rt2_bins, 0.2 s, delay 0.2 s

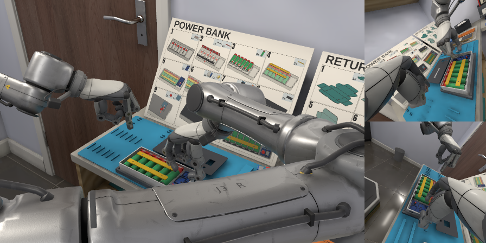R 583 -74 48, -11 0 -99, 6 100 -1, 17, tips 16 27 123, 17 74 124, 7 47 77, -11 44 69. L 609 120 88, 27 -24 -93, -69 62 -36, 0, tips 22 -47 87, 19 -51 134, 6 -47 80, -11 -43 72. Base. Camera 65 -489 604, 66 53 -53, 63 -78 0

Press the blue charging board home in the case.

0 132 119 130 130 128 84 213 128 128 128 128 128 127 128 128 128 128 128 129 122 91 126 122 122 128 255 128 128 128 128 128 128 128 128 128 128 128 128 128 128 128
